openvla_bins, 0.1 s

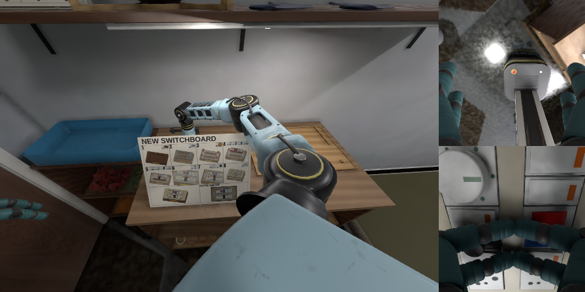R -153 0 804, 0 70 72, -5 -72 69, 0, tips 19 -4 107, 19 8 107, -19 6 107, -19 -5 106. L -465 191 307, 0 70 72, 58 -58 57, 112, tips 19 66 131, 19 -66 131, -19 -66 131, -19 66 131. Base. Head -54 46. Camera 625, 0 -70 -72

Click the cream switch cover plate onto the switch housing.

128 128 128 128 128 128 0 128 131 126 128 123 124 128 124 123 128 133 124 128 128 128 128 128 128 255 128 128 128 128 128 128 128 128 128 128 128 128 128 128 128 128 128
